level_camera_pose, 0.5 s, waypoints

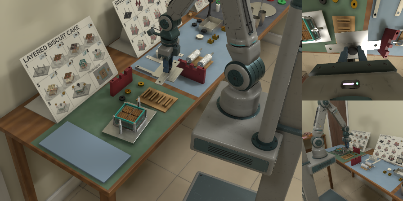R 80 1020 1435, 0 100 1, 45 -1 89, 29. Base. Camera 1982, 1 64 77, 100 -1 0
R520755609500600501545499589029 B500500500

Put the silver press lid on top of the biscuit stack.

R488759571500600500545500589000
